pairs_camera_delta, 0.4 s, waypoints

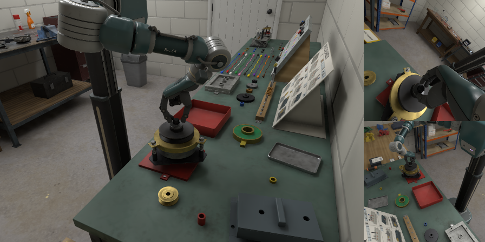R -16 -9 745, 2 86 51, -98 -10 20, 24, tips 15 27 124, 24 66 125, 6 65 125, -10 41 59, -22 40 53. Base. Camera 534, -2 -86 -51

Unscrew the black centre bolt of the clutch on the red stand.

position x=-1 y=+1 z=-2 rotation rx=+1.1 ry=+44.6 rz=+26.2 grip=+2 thumb thumb_x=+0 thumb_y=+0 thumb_z=+0 index index_x=+0 index_y=+2 index_z=+0 middle middle_x=+0 middle_y=+1 middle_z=+0 ring ring_x=+0 ring_y=+0 ring_z=+6 little little_x=+1 little_y=-1 little_z=+3 | base forward=+0 left=+0 turn_left=+0.0
